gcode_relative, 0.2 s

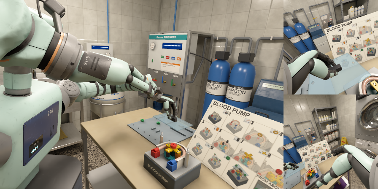R 374 -155 438, 22 80 -56, 96 -29 -4, 81, tips 13 -10 103, 18 89 104, 3 90 105. L 560 259 199, 28 -38 -88, -79 -61 1, 8, tips 12 -29 104, 20 -49 105, 4 -50 105. Base. Camera 402 -474 516, 1 96 -28, 100 0 5

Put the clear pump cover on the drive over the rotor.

T2 G91 G1 X-4.0 Y-46.4 Z-0.7 A-0.3 B0.5 C0.1 S0.0
